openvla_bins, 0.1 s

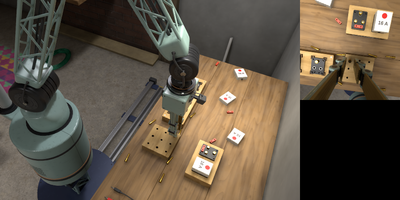R 101 112 965, 0 66 75, -47 67 -58, 27. Base. Camera 886, 0 -66 -75

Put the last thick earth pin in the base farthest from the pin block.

128 130 131 128 128 128 38 128 128 128
